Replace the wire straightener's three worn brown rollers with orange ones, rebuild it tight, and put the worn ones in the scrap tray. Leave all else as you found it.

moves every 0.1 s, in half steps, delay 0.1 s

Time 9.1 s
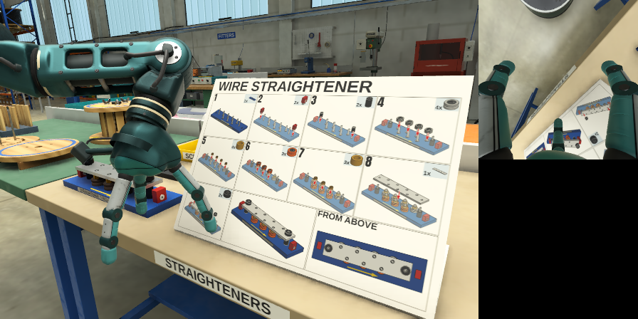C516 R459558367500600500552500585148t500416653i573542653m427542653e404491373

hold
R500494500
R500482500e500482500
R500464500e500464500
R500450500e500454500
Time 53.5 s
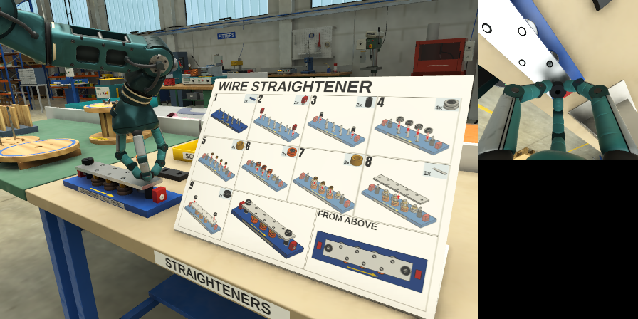C516 R443554424509600499598491484022t500480651i516509652m483510651e400475390

R500498496498374500500
R500498496500374500500
R500498496500374500500
R502498498498374500500
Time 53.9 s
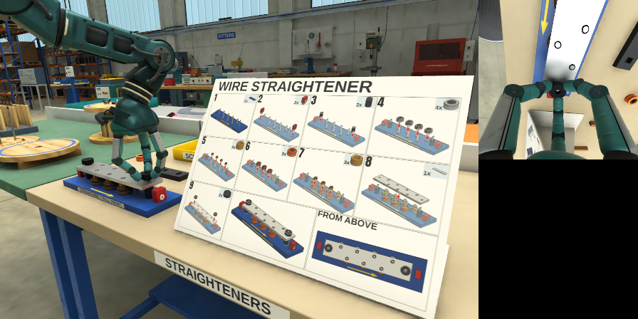C516 R442554424507600507575491566022t500480651i516509652m483510651e402468398

R502498498498374498500
R502498498500374498500
R502498498500372498500
R502498500500372498500
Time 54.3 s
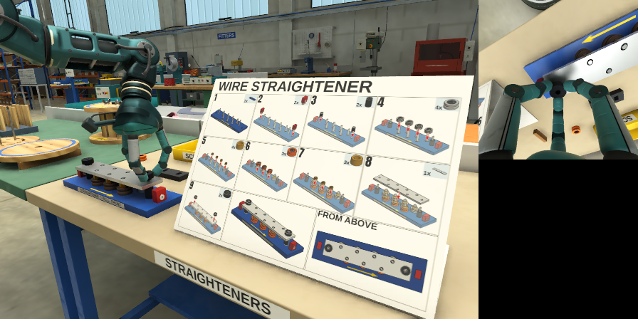C516 R442554424499600509496491599022t500480651i516509652m483510652e392479396

R502498500500374498500
R502498500500374500500
R502498500500374500500
R500498500500372498500
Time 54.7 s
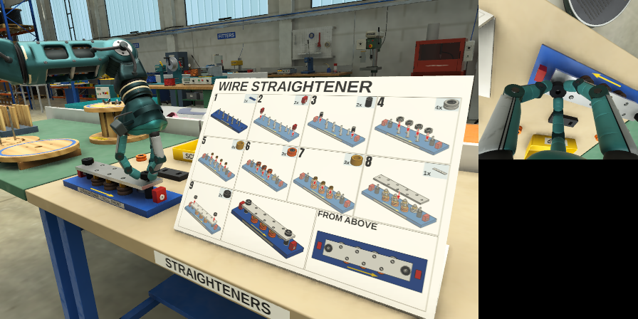C516 R442554424492600505420491560022t500480651i516509652m483510652e382489390

R500496500502376498500
R500494500502392500500
R500494500500414500500
R500498500500448498500
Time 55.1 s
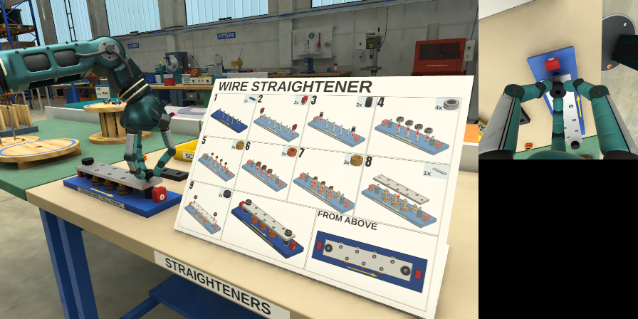C516 R443553424491600498403491479022t500480651i516509652m483510652e377494383

hold
hold
hold
R500494498t500519491i475485483m525486484
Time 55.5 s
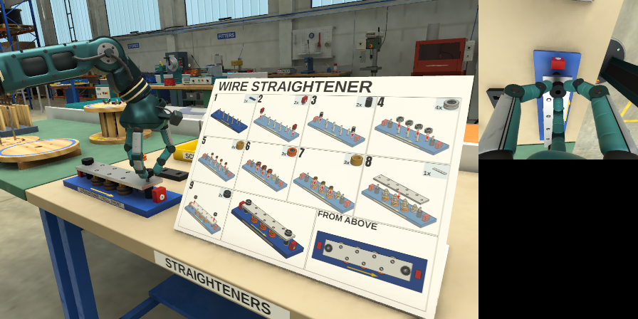C516 R443553424493600496410492458022t500480651i516509652m483510652e377494381

R500488498t500518492i476486485m524487486
R500476500t500517492i477487486m522488487
R492468501500498502500t500516492i478487486m522488487
R461466508500496500500t500516493i479488487m521488488
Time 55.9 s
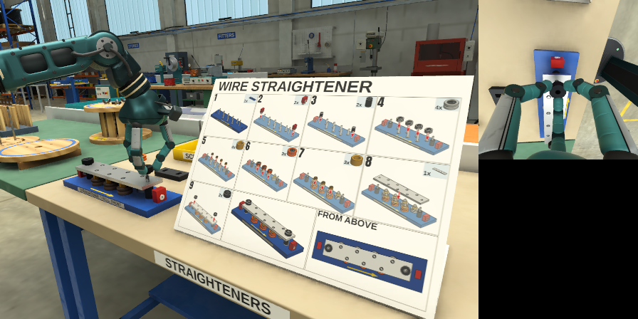C516 R443550424493600496410492458023t500480652i516509652m483510652e377494381

R424474512500492500500m521489488
R398486517500488500500t500515493i480488488m520489488
R389494520500488502500
R387500520500488502500
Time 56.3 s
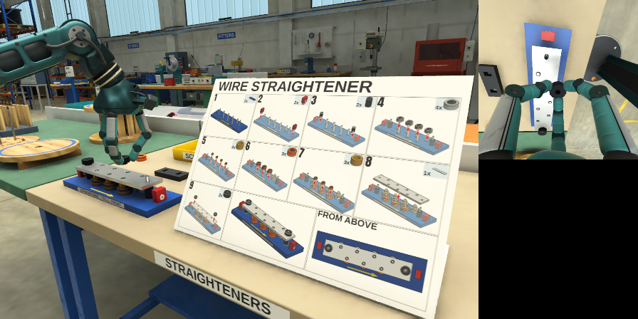C516 R427545427493600496413492452023t500480652i516509652m482510652e368498378

R389500520500488502500
R389500520500486502500
R389500520500486502500
R387500520500488500500
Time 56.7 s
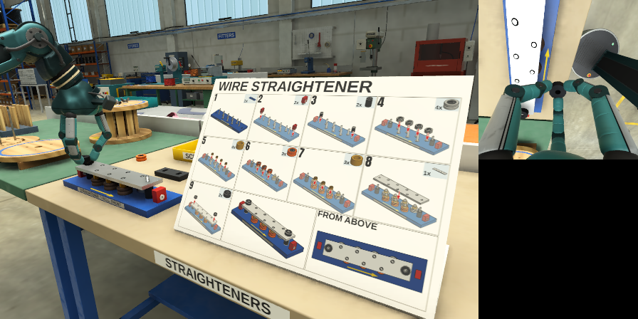C516 R404545431493600495417492444023t500480652i516509652m482510652e356502373

R385500519500488500500
R387500522500488502500
R389500520500486502500
R389500520500486502500
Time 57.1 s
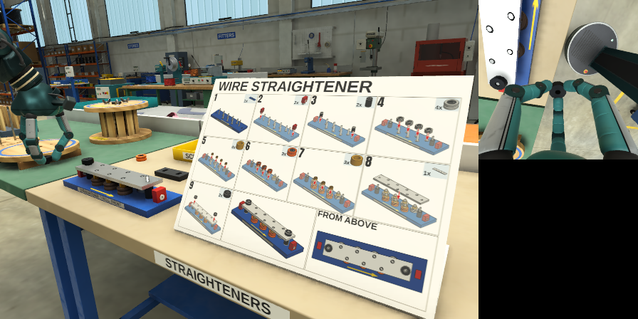C516 R381545435494600495422492437023t500480652i516509652m482510652e348503368

R387500520500488502500
R387500522500488502500
R387500520500488502500
R389500520500488502500
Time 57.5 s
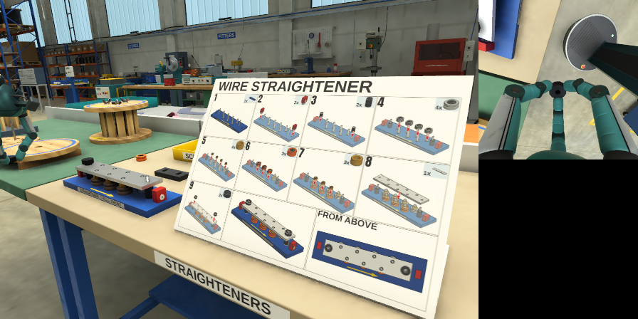C516 R358545439495600494429492430023t500480652i516509652m482510652e345504366

R387500520500488502500
R387500522500486502500
R387500522500486502500
R389500520500488502500
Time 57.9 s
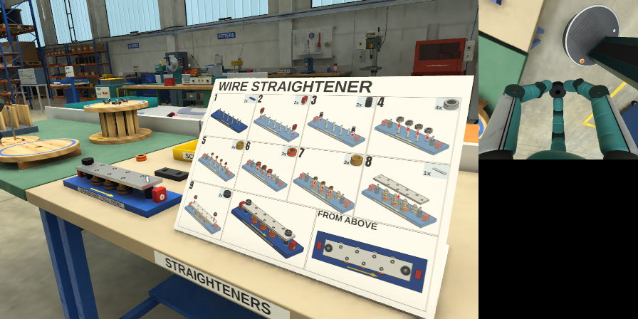C516 R335545443495600493435492424023t500480652i516509652m482510652e342503371

R387498520500488502500
R387498520500488502500
R389500520500486502500
R389500520500486502500
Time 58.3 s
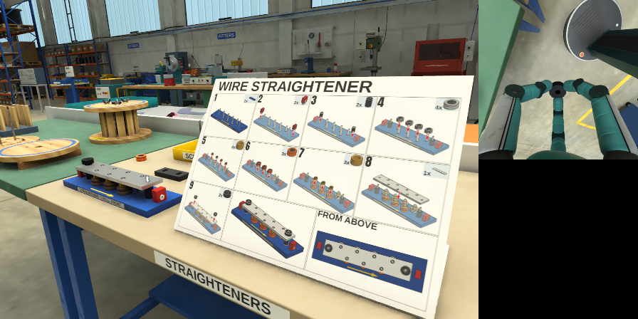C516 R312545447496600493442492419023t500480652i516509652m482510652e335501378

R395500519500488502500
R424510514500492502500
R459520508
R488516503
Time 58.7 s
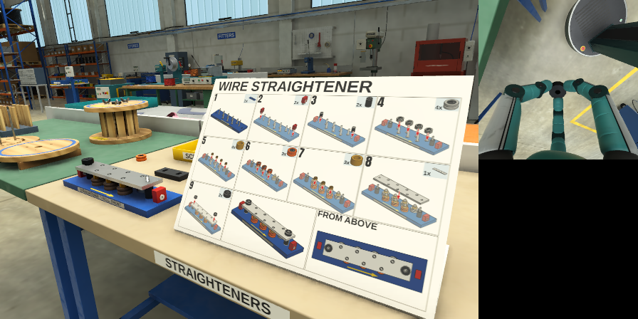C516 R294547450496600492448491415023t500480652i516509652m482510652e325497386

R498506500502498500500
hold
hold
hold
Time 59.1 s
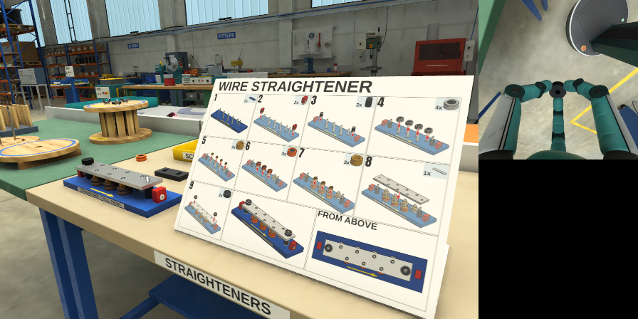C516 R293548451496600493449492414023t500480652i516509652m482510652e324497386

hold
R502500502
R502498502
hold
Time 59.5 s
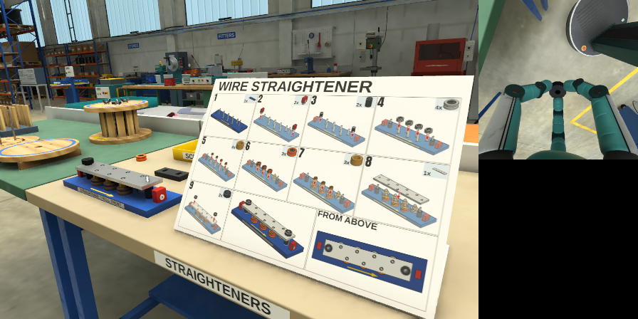C516 R293548451496600493449492414023t500480652i516509652m482510652e324497386

hold
R500500500i480489488m520489488
hold
B500500496
B500500485
B500500468
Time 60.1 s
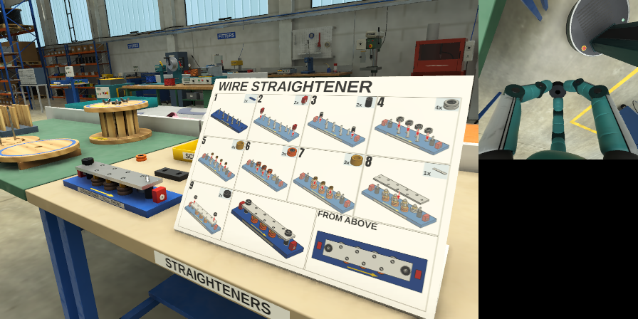C516 R293548451496600493449492414023t500480652i516509652m482510652e324497387

B500500452
R504498500 B500500439
R504498500500502502500 B500500430
B500500425
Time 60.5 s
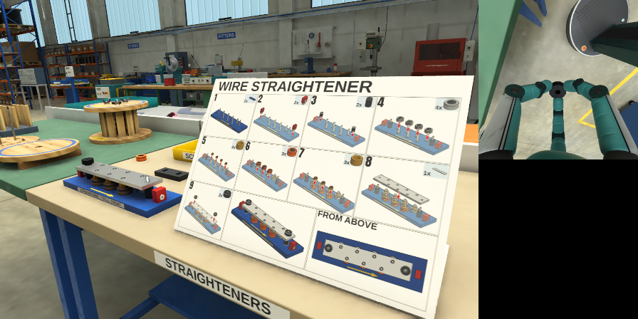C516 R306548454495600493439492421023t500480652i516509652m482510652e329497387

B500500425
B500500431
B500500440
Ri480490489m520489488 B500500452
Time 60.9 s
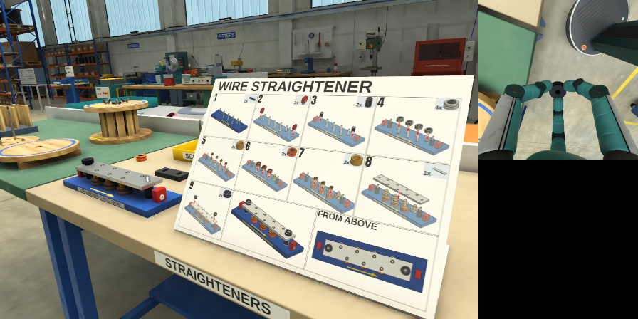C516 R329548457493600495424491436023t500480652i516509652m482510652e338497386

R498500500 B500500468
B500500485
R496500500 B506500497
R498500500500498498500 B517500501
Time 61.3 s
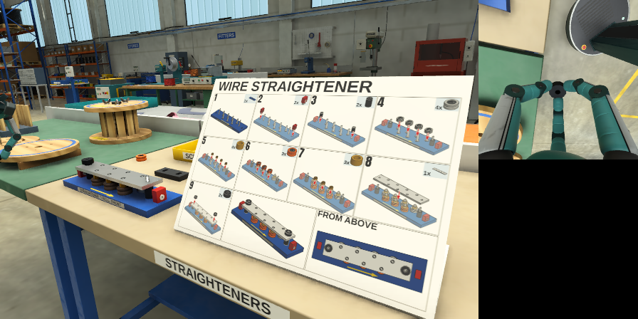C516 R340548456492600495418491444023t500480652i516509652m482510652e341497384

B532500501
B545500500
B555500500
B562500500
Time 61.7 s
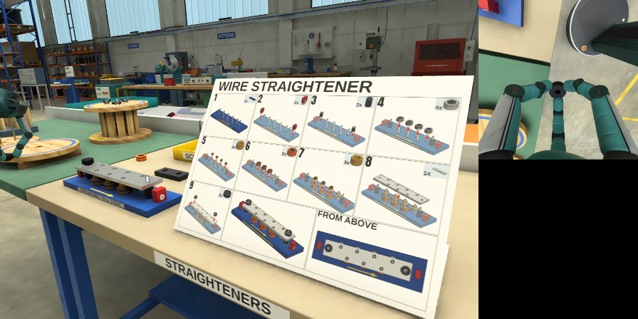C516 R349548458494600495418492443023t500480652i516509652m482510652e352497386

B566500499
B567500499
B564500499
B558500499
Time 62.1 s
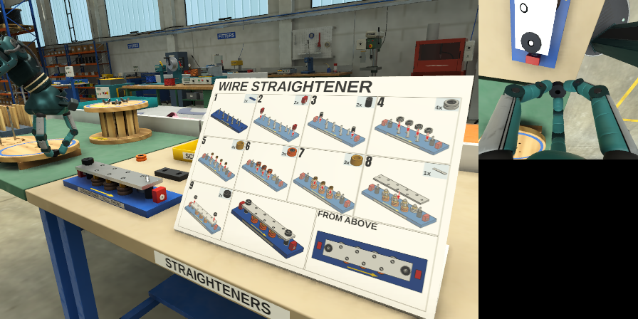C516 R377548463493600495418492444023t500480652i516509652m482510652e378497391

B550500499
B539500500
B525500500
R492498499
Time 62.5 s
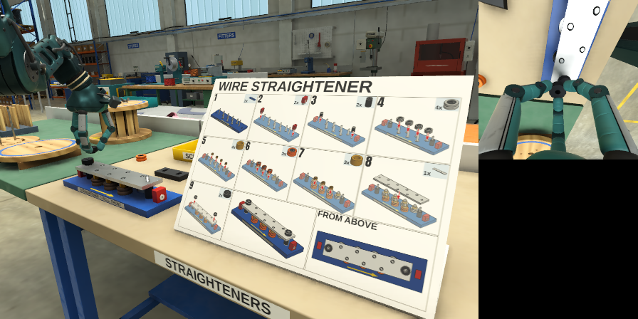C516 R398548467493600495418491444023t500480652i516509652m482510652e399497395

hold
hold
B501500500
hold
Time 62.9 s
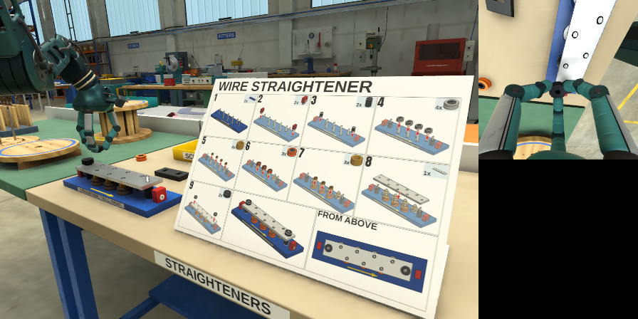C516 R399548467493600495418492444023t500480652i516509652m482510652e401497396

R508500501e500512502
Re500520502
Re500528504
R494496499e499528506
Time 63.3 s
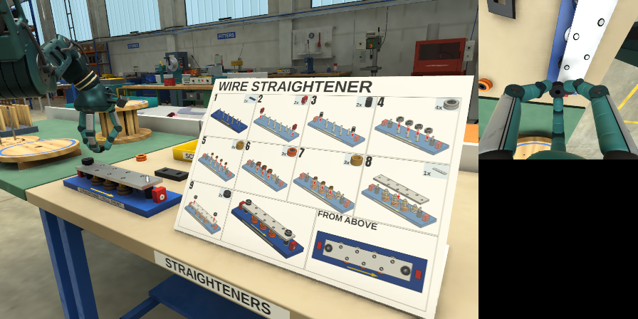C516 R401548467493600495418491444023t500480652i516509652m482510652e402499396

Re499532508
Re499534510
R504498500e499536512
Re499536512
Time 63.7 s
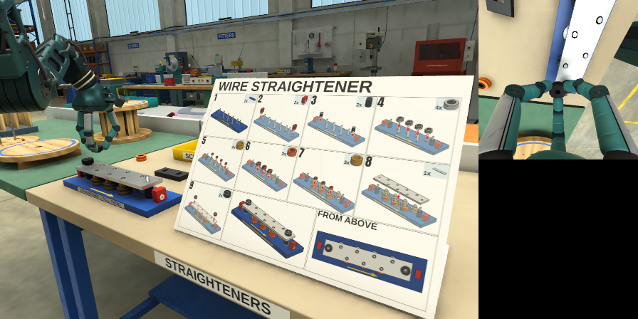C516 R400548467493600496418492444023t500480652i516509652m482510652e401505397

Re498536514
Re498536514
Re498536514
R500500500e498536516
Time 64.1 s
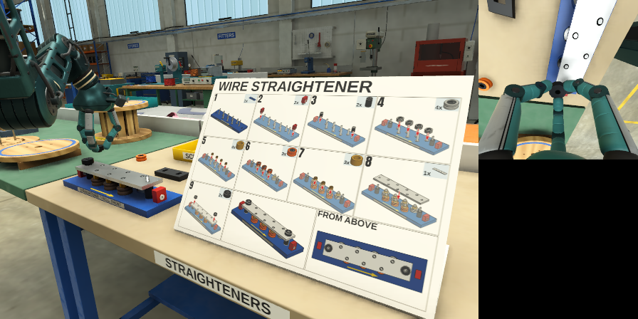C516 R400548467493600496418492444023t500480652i516509652m482510652e401513399

Ri480490489m521490488e496536518
Ri480490489m521490488e498530516
Ri480490489m521490488e498524514
R500500500i480490489m521490488e499518512
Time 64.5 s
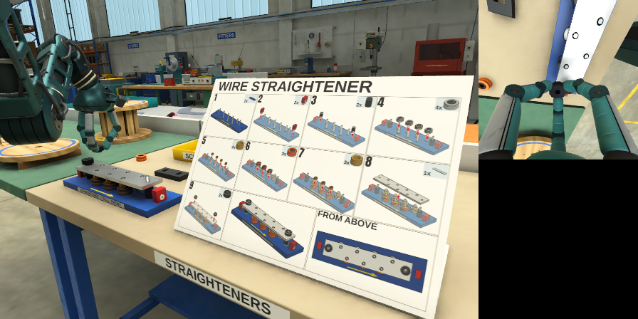C516 R400548467493600496418492444023t500480652i516509652m482510652e400520403

Ri480490489m521490488e499516508
Ri480490489m521490488
Ri480490489m521490488
Ri480490489m521490488
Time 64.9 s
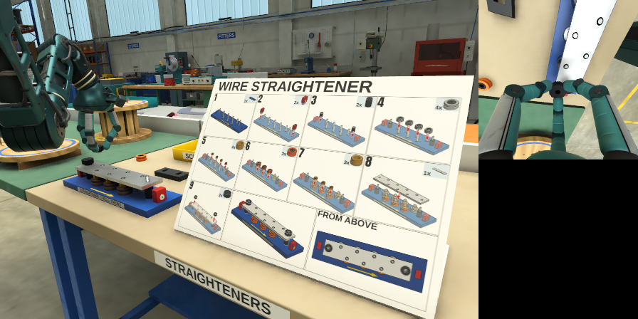C516 R400548467493600496418492444023t500480652i516509652m482510652e400523404

Ri480490489m521490488
Ri480490489m521490488
Ri480490489m521490488
Ri480490489m521490488
R499500508i480490489m521490488
R500500522i480490489m521490488
R499500548i480490489m521490488
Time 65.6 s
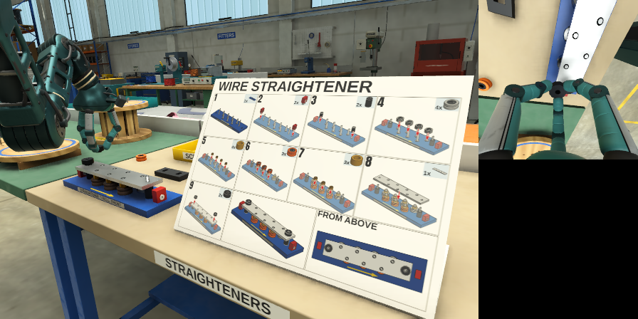C516 R400548468493600495418492444023t500480652i516509652m482510652e400523405

R498500572i480490489m521490488
R498500586i480490489m521490488
R498500590i480490489m521490488
R500500572500502502500i480490489m521490488
